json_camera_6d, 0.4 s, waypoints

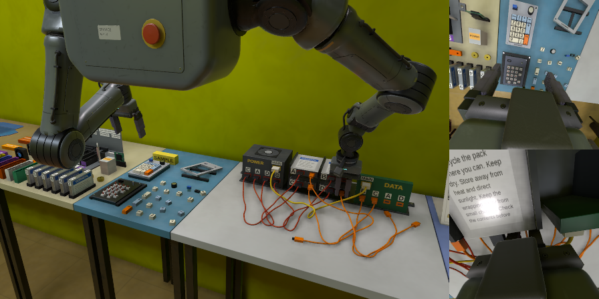R 405 146 1131, 5 87 48, 92 15 -37, 20. L -337 -64 1166, 10 81 57, 91 16 -37, 94. Base. Camera 593, 1 -93 -36
{"right": {"position": [0.405, 0.146, 1.131], "rotation": [0.396, -0.463, 0.793, 0.917, 0.151, -0.370], "gripper": 0.020}, "left": {"position": [-0.337, -0.064, 1.166], "rotation": [0.393, -0.559, 0.730, 0.915, 0.155, -0.373], "gripper": 0.094}, "base": [0.000, 0.000, 0.000]}

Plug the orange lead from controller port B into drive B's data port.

{"right": {"position": [0.411, 0.108, 1.107], "rotation": [0.382, -0.467, 0.797, 0.923, 0.154, -0.352], "gripper": 0.020}, "left": {"position": [-0.337, -0.064, 1.166], "rotation": [0.393, -0.559, 0.730, 0.915, 0.155, -0.373], "gripper": 0.094}, "base": [0.000, 0.000, -0.001]}
